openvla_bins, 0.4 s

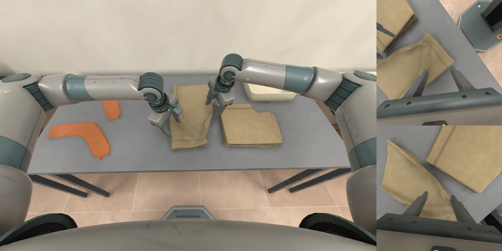R 117 -77 724, -11 44 89, 41 84 -37, 75. L -66 11 668, 18 48 86, -45 81 -37, 73. Base. Head 0 54. Camera 1472, 0 -58 -82

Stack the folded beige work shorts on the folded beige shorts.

113 164 116 116 133 158 149 126 136 133 115 100 80 146 128 128 128 128 128
